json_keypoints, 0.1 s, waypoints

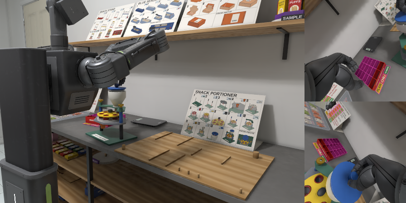R 465 61 304, 0 0 -100, 93 36 0, 19, tips 13 22 104, 18 53 106, 3 53 105, -11 47 102, -24 48 92. L 503 367 331, 0 0 -100, -92 39 0, 32, tips 12 -17 105, 20 -62 106, 5 -61 105, -8 -34 55, -18 -33 50. Base. Camera -536 -783 420, 85 51 -16, 52 -86 1
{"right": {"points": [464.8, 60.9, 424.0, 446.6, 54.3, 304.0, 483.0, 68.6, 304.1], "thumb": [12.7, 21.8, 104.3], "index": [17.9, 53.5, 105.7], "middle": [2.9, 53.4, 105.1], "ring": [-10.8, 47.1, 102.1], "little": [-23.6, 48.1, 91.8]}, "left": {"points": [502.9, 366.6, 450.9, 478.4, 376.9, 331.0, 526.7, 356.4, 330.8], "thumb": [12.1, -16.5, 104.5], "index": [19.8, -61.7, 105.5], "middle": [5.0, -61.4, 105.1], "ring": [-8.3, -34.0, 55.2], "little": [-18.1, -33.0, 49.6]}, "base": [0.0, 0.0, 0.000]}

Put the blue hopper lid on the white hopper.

{"right": {"points": [465.8, 58.4, 424.4, 454.2, 54.4, 304.3, 477.5, 63.5, 304.4], "thumb": [13.8, 37.0, 99.9], "index": [16.9, 43.5, 102.5], "middle": [3.4, 48.7, 103.3], "ring": [-10.8, 47.8, 102.0], "little": [-23.4, 49.0, 91.8]}, "left": {"points": [503.0, 366.6, 450.8, 478.7, 376.9, 330.9, 526.7, 356.5, 330.7], "thumb": [12.2, -16.5, 104.5], "index": [18.9, -62.0, 105.5], "middle": [5.0, -61.1, 105.0], "ring": [-8.4, -34.0, 55.1], "little": [-17.9, -33.1, 49.3]}, "base": [-0.2, -0.1, 0.000]}
